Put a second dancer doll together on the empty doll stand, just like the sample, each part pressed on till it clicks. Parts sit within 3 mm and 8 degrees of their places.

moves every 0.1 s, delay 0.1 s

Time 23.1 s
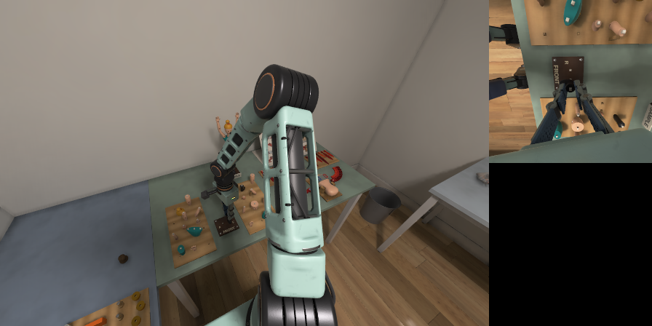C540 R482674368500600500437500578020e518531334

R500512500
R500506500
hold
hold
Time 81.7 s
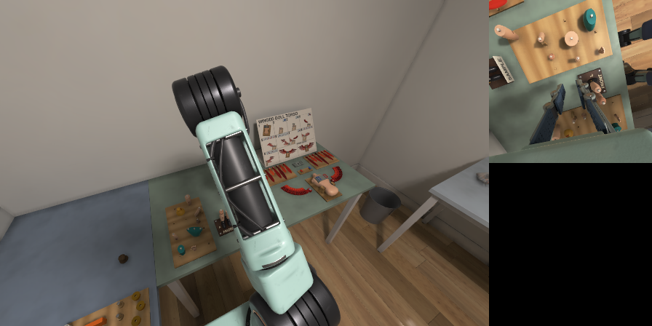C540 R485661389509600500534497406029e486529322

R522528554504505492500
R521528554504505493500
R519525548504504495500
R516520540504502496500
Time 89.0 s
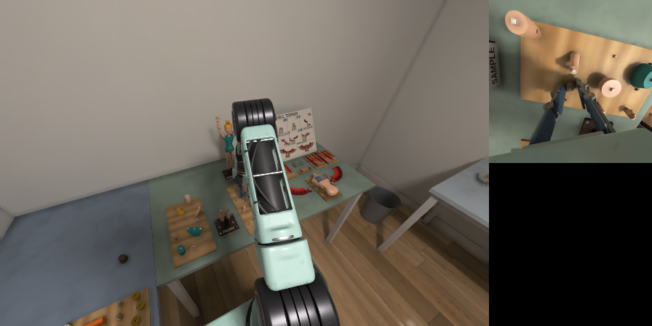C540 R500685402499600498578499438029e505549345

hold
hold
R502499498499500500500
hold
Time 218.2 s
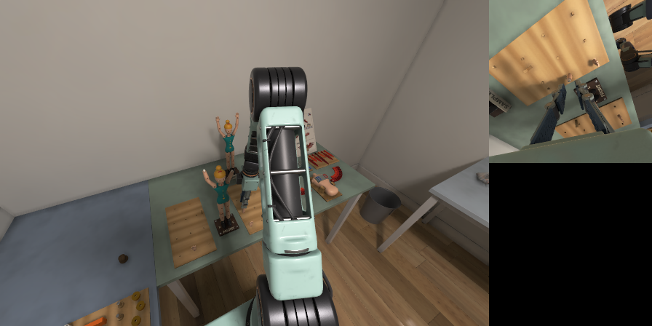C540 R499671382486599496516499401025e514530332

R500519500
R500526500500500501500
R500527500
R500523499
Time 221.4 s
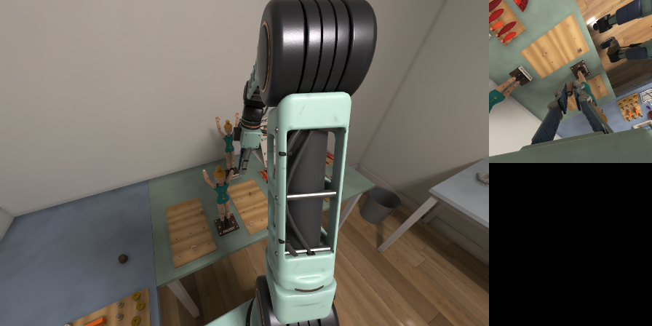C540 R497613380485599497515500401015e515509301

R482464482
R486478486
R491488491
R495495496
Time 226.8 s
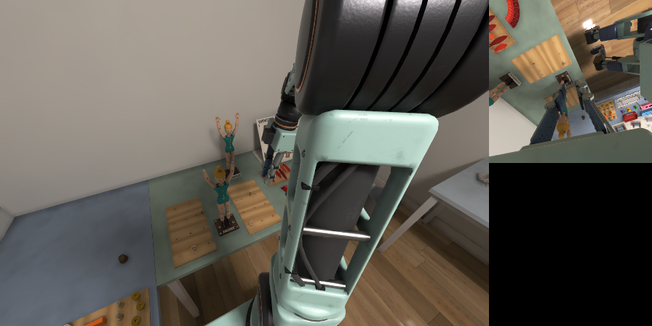C540 R520609360481598493525498403025e520504285

R496556501500495501500
R492557502500495502500
R489558504500495502500
R487556505500495502500
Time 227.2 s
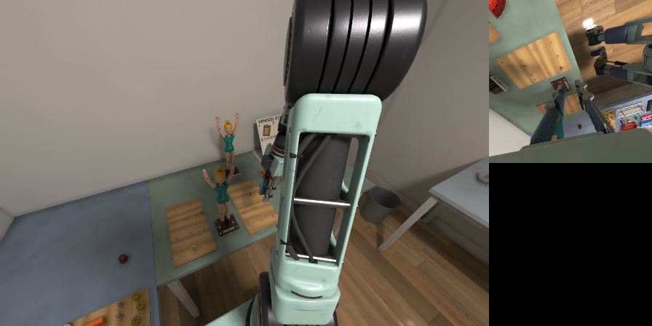C540 R519630360479597491531498405025e521509301

R485556505500496502500e505522542
R484554506501497501500
R485547506501497501500
R486537505501497501500
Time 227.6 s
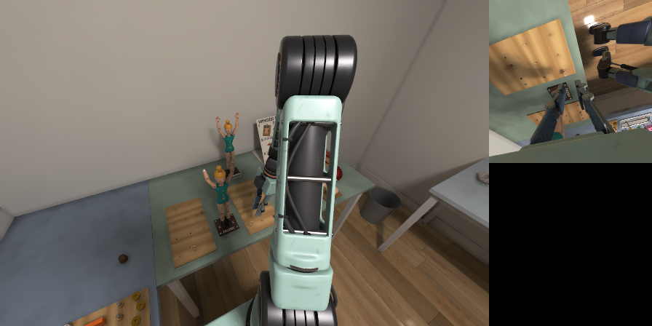C540 R513659362477596488538498408025e522519320

R491525504501499501500
R494515502
R498506501
R499502500
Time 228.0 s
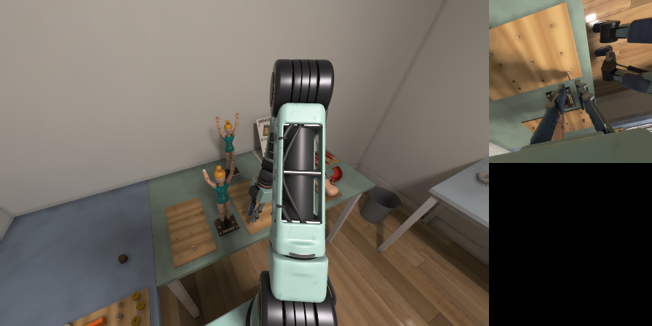C540 R508671364476596488541498409025e523526329

hold
hold
hold
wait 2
R500508500500499500500
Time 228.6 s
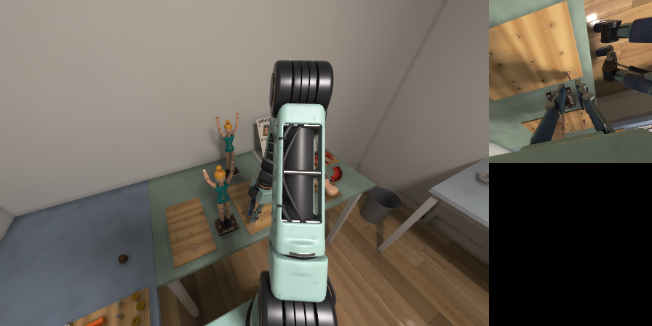C540 R508671364476596488540499409025e523526329

R500517500
R500523500
R500525500
R500521500
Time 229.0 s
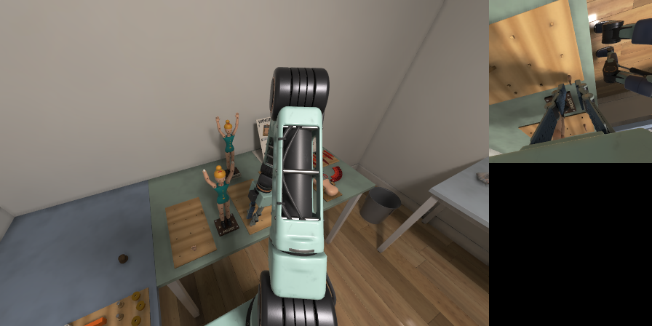C540 R508676364476596488541499409025e524531333

R500514500500500500500
R500507500
hold
hold
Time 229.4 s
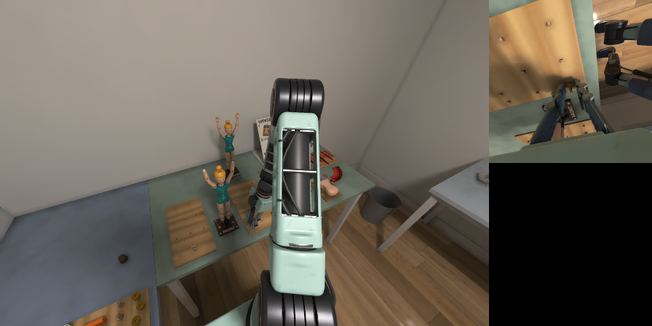C540 R508685364476596487541498409025e525536338

R500499500500500500475
R500500500
hold
hold
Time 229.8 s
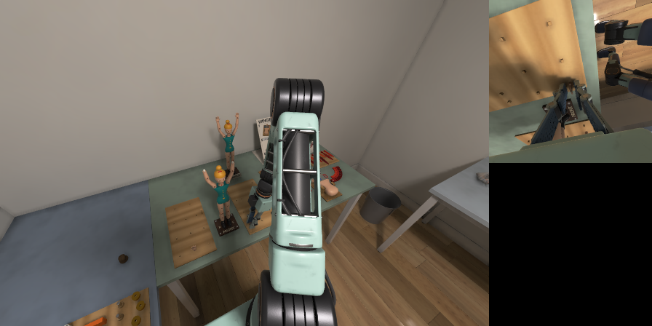C540 R508684364476596487541499409014e525536338

hold
hold
R500494500
R500486500
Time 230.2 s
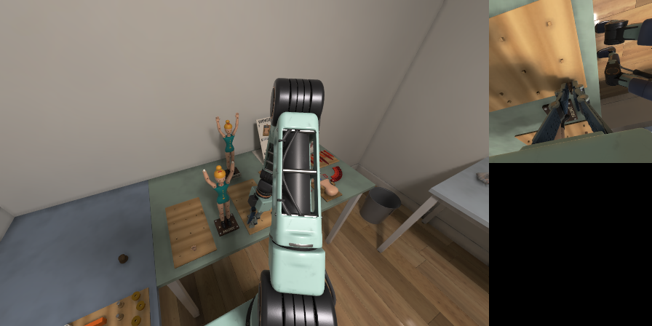C540 R508684364476596487541498409011e525536338

R500474499
R500463497
R499452493
R498446489
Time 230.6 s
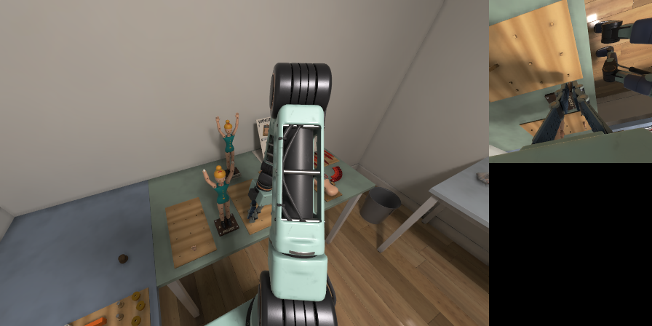C540 R508671363476596488541499409011e523528330

R497442485
R496444482
R494449483
R491453486
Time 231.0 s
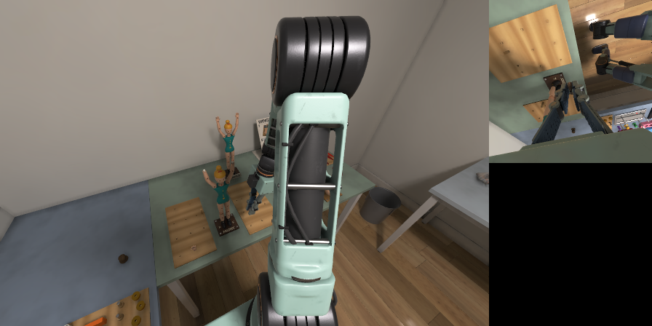C540 R507646357476596489541500409011e520513310

R485453490
R478450495
R471449500
R466449504
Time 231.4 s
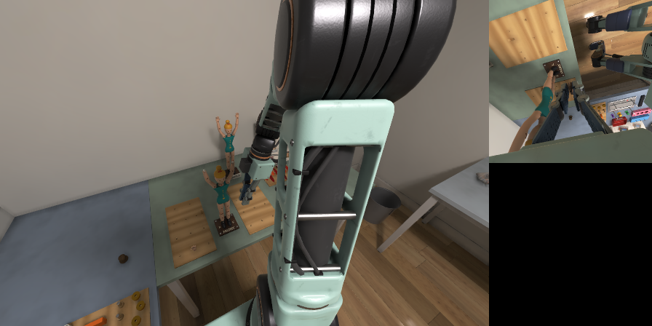C540 R500628353476596488541499409011e518506291

R464452508
R462452510
R461455511
R461457513
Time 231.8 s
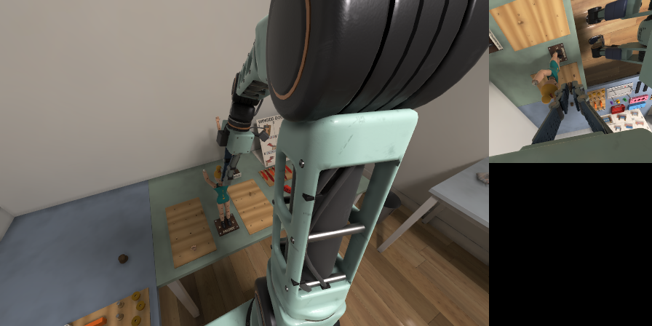C540 R485606356476596488541499409011e516504284

R465462512
R471469511
R479480507
R487488505
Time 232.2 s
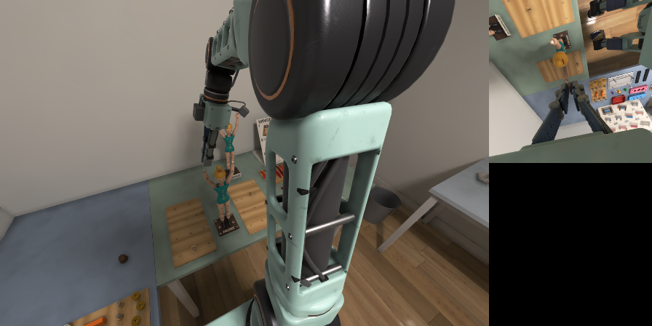C540 R471589361476596487541498409011e514505287

R494495503
hold
hold
R500500500
hold
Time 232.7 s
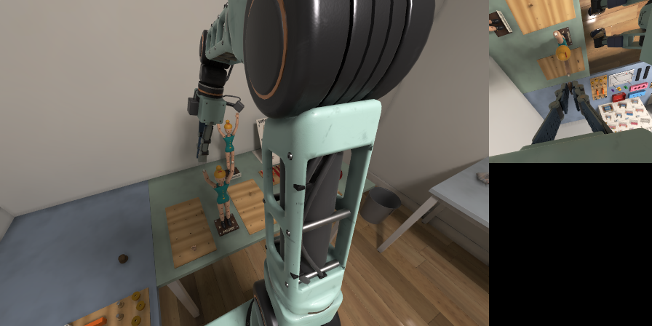C540 R467586362476596487541499409011e513505288

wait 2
R500510499501501500500
R500519498502501500500
R500520499
R500517500
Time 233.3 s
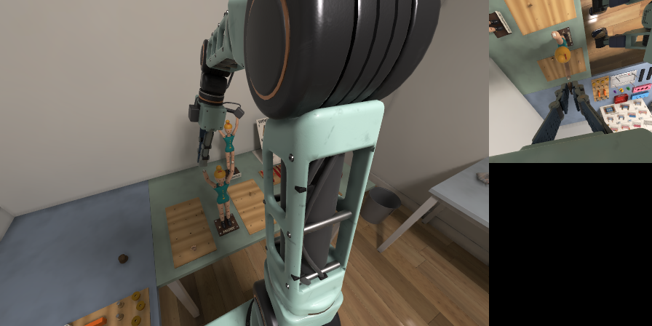C540 R467591362475596489541500409011e513505288

R500514500
R500511500
R500506500
hold
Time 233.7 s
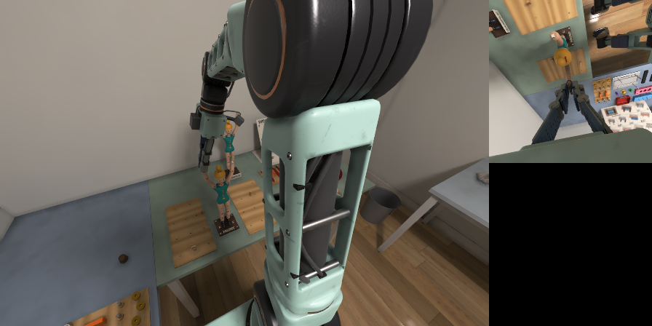C540 R467596362475596489541501409011e513505289

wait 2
R501503500
R502501500
R502501501
R501502501500500500500
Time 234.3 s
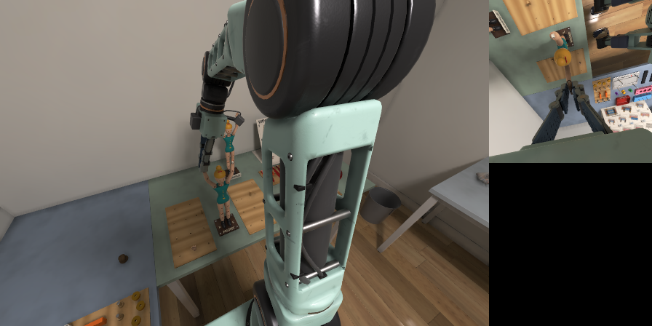C540 R467595362475596489541500409011e513505288

hold
R500502501
hold
R499502500
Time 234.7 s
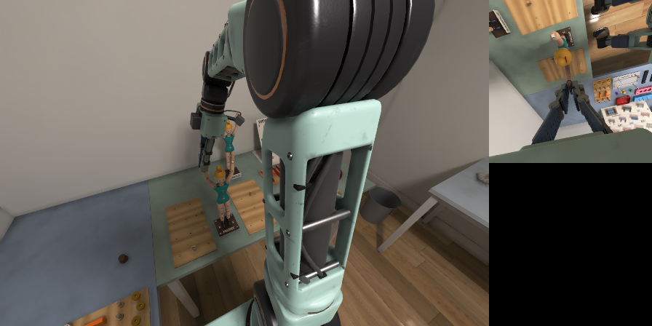C540 R467595362475596490541501409011e513505288

hold
R500502499
hold
R501502499
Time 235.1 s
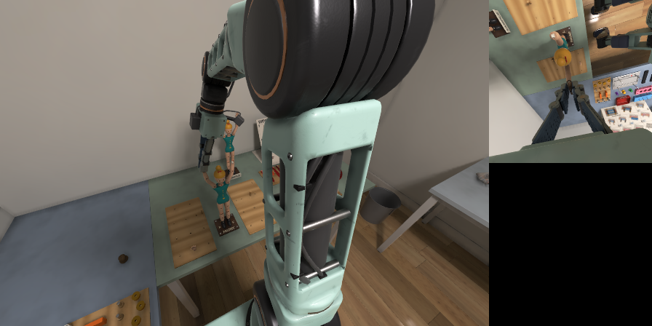C540 R467595362475596490541501409011e513505288

R502502500
hold
R502502501
R501502502
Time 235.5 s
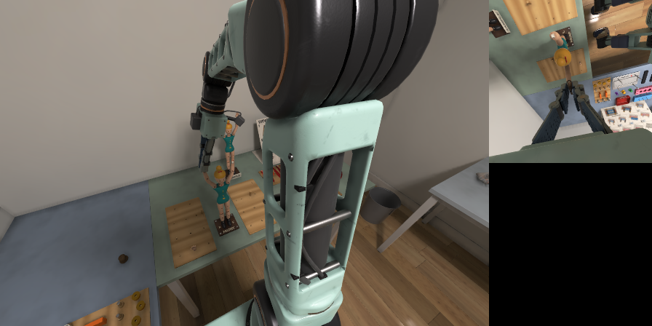C540 R467595362475596490541501409011e513505288

R500502501
R499503500
R500504500
R501505500
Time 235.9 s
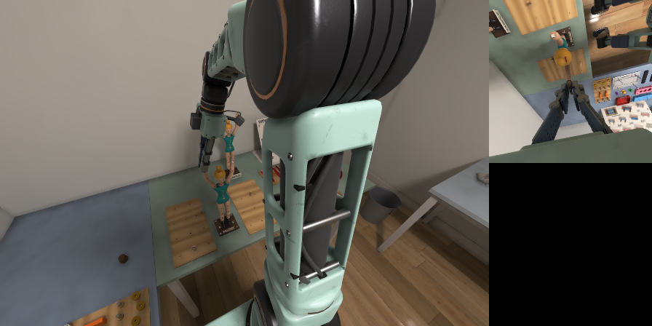C540 R467595362475596490541501409011e513505288

hold
R501505501
hold
hold
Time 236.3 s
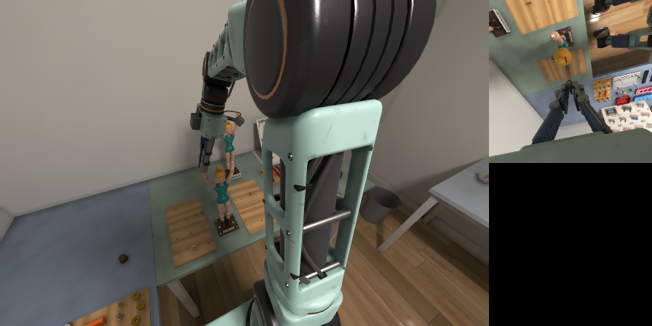C540 R467596362475596490541501409011e513505288

R501503500
R501501500
R502502501
hold
R501503502
R500503502
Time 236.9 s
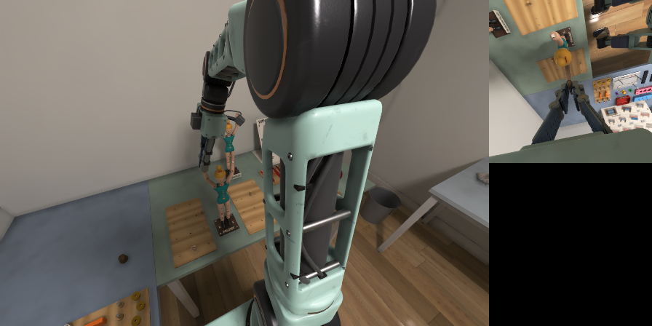C540 R467595362475596490541501409011e513505288

R499503501
R498503500
R499503499
R500502498
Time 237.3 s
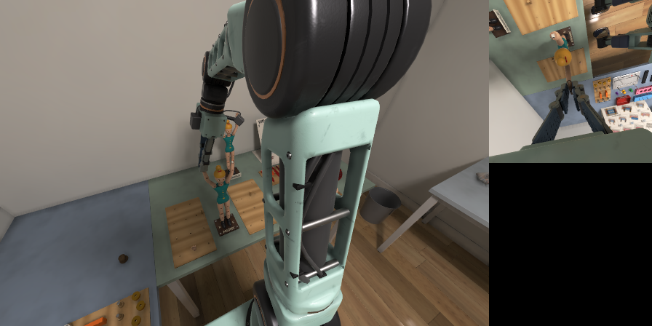C540 R467595362475596490541501409011e513505289

R501502497
R501502498
R502502500
R503502501
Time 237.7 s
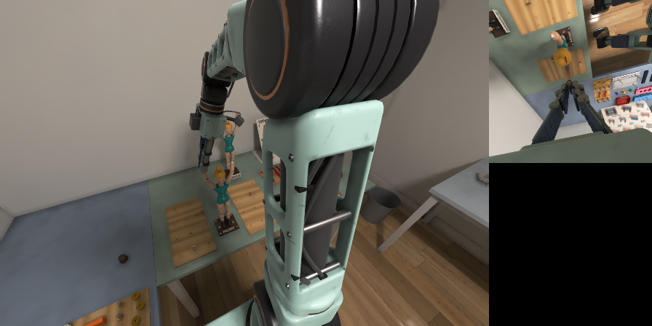C540 R467596361475596490541501409011e513505288

R502502502
R501503503
R500503502
R500503500
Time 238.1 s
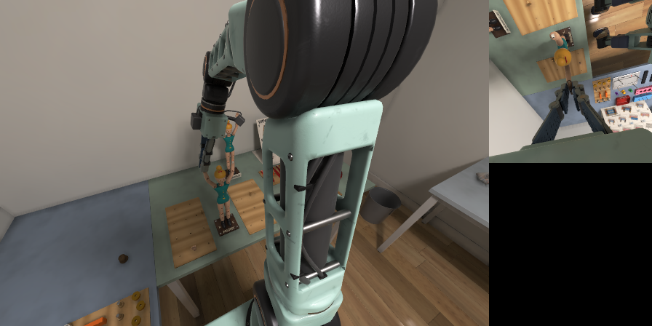C540 R467595362475596490541501409011e513505288

R500504499
R500505500
hold
hold
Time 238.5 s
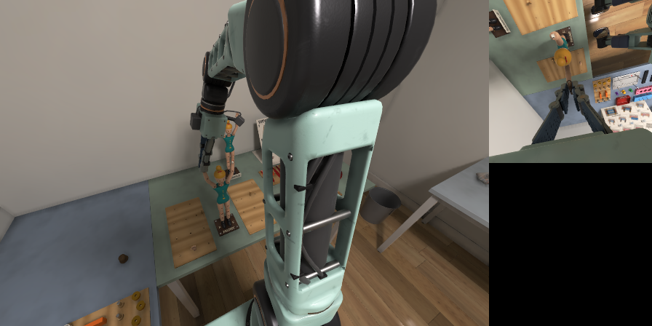C540 R467596362475596490541501409011e513505288

hold
R501500500
R501495500
R500484500
R500476500
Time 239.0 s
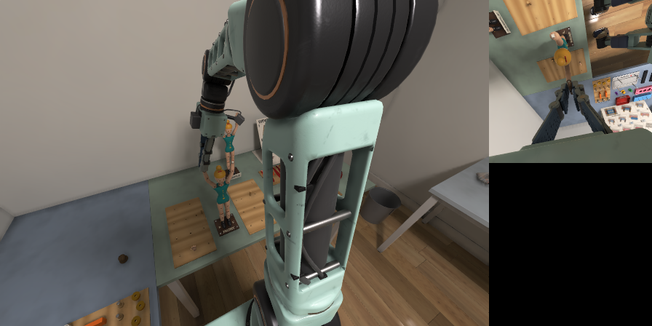C540 R467594361475596489541500409011e513505288

R500479500
R500487500
R500494500
R500498500
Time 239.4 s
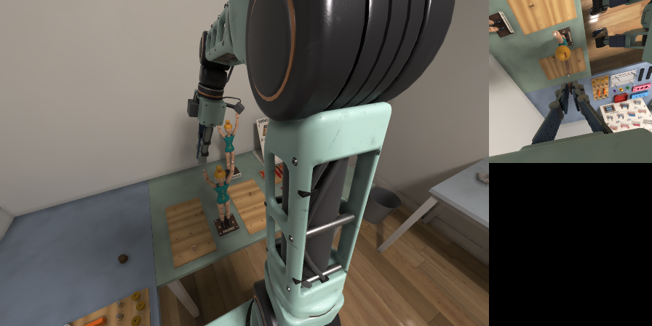C540 R467586362475596490541501409011e513505286

hold
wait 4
R502504502
R504508504
R505511505
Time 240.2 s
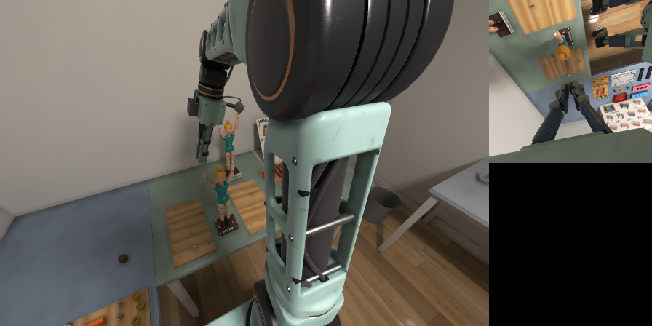C540 R467586362475596490541501409011e513505287

R505509505
R503505503
hold
hold
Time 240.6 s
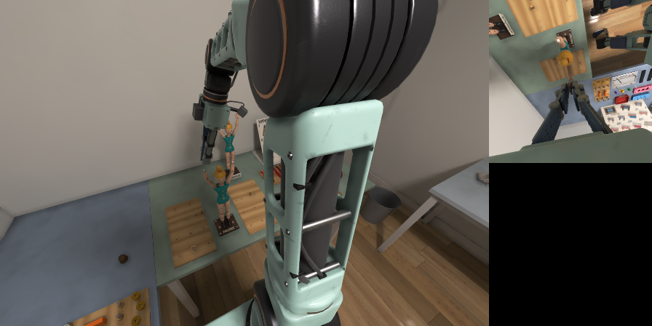C540 R469590364475596489540500409011e513505288

hold
hold
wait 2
R498500499
R496501497
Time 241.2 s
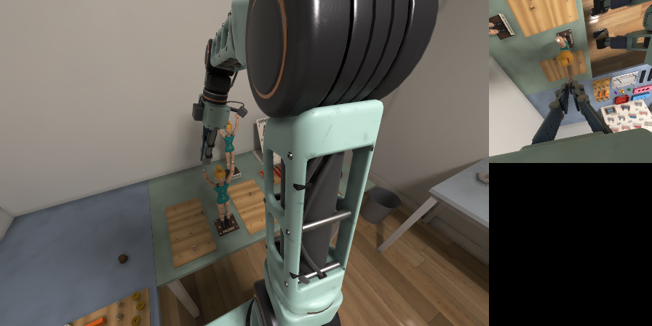C540 R469590364475596489541500409011e513505288

R495505496
R495509496
R497511498
R500510500
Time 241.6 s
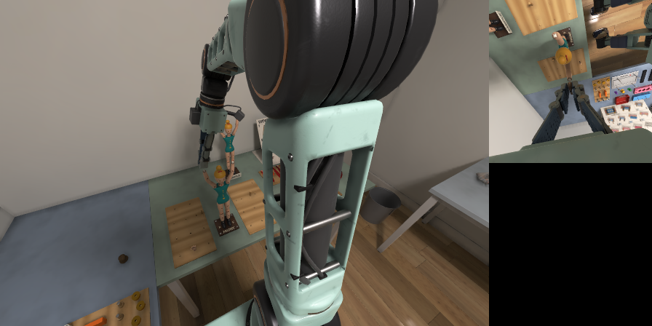C540 R467593362475596489541500409011e513505288

R501510500
R500510500
R500506500
hold
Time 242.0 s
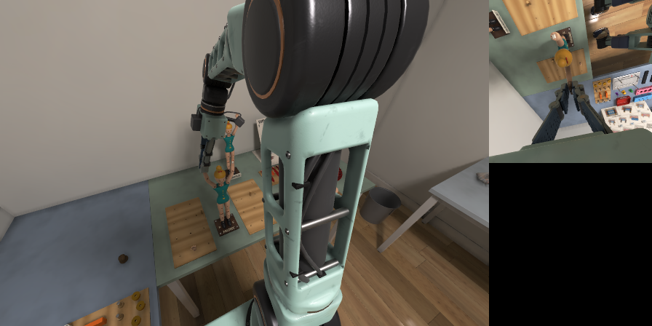C540 R467597362475596489541500409011e513505289

hold
hold
R500504500
R500507500
hold
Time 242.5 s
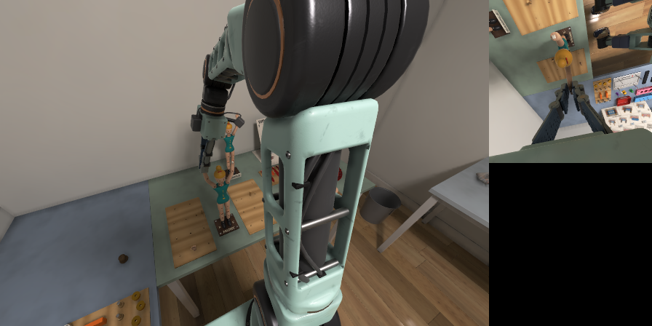C540 R467597362475596490541501409011e513505289

hold
R501501500
R501497500
R500497500
